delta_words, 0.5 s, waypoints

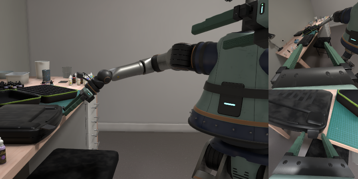R -301 307 1170, -73 65 -19, -26 -1 97, 59. L 159 -11 544, -53 21 82, 83 32 46, 80. Camera 340, 0 17 98, 100 -1 0

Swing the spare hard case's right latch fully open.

R left 3 tipnear 4 tipleft 14 L right 0
